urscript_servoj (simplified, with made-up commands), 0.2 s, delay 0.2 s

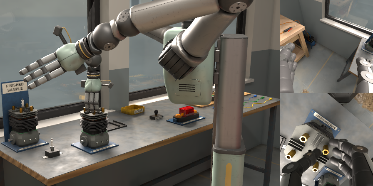R joints 115 35 -121 112 -68 12 71, 497 -192 203, 0 0 -100, -5 100 0, 24, tips 0 -21 144, 23 14 145, 0 21 147, -23 14 145. L joints 42 139 -42 142 -12 -1 -146, 470 421 470, 86 -7 -50, -8 -100 0, 126, tips 0 76 145, 23 -74 147, 0 -74 147, -23 -74 147. Torso joints 768. Base. Camera -1 1462 661, 16 -96 -22, -99 -17 1
right: servoj([2.0030, 0.6186, -2.1172, 1.9590, -1.1826, 0.2088, 1.2359])
right: rq_move(206)
right: set_thumb([0.000, -0.021, 0.144])
right: set_index([0.023, 0.014, 0.145])
right: set_middle([0.000, 0.021, 0.147])
right: set_ring([-0.023, 0.014, 0.145])
left: servoj([0.7314, 2.4207, -0.7377, 2.4697, -0.2091, -0.0110, -2.5493])
left: rq_move(0)
left: set_thumb([0.000, 0.076, 0.145])
left: set_index([0.023, -0.074, 0.147])
left: set_middle([0.000, -0.074, 0.147])
left: set_ring([-0.023, -0.074, 0.147])
set_torso([0.768])
set_base([0.000, 0.000, 0.0000])

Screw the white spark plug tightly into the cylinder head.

right: servoj([2.0115, 0.6216, -2.1128, 1.9620, -1.1902, 0.2171, 1.2361])
right: rq_move(209)
right: set_thumb([0.000, -0.022, 0.145])
right: set_index([0.023, 0.018, 0.147])
right: set_middle([0.000, 0.020, 0.146])
right: set_ring([-0.023, 0.019, 0.146])
set_base([0.000, 0.000, 0.0003])
